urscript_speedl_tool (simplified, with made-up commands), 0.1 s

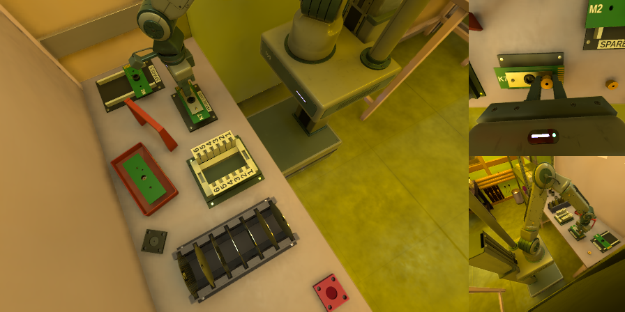R -166 534 435, 0 100 0, -52 0 85, 22. Base. Camera 1440, -3 93 37, 100 4 0

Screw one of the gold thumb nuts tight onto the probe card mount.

speedl(in_tool([0.000, 0.000, 0.000, 0.00, 0.00, -2.00]), a=5)
rq_move(179)
set_base([0.000, 0.000, 0.00])
